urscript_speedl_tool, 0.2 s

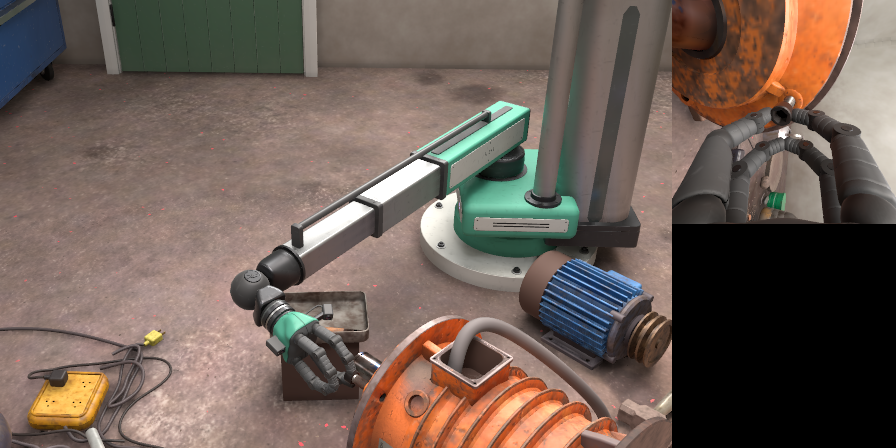R 0 900 1007, 66 24 -71, 12 -97 -21, 16, tips 20 -18 147, 18 14 144, -18 5 143, -18 -5 143. Camera 1184, 0 51 86, 100 1 0

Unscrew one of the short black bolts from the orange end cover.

speedl(in_tool([0.008, 0.038, 0.000, -0.17, -0.01, -1.99]), a=5)
rq_move(253)
set_thumb([0.000, 0.000, 0.000])
set_index([0.000, 0.000, 0.000])
set_middle([0.000, 0.000, 0.000])
set_ring([0.000, 0.000, 0.000])
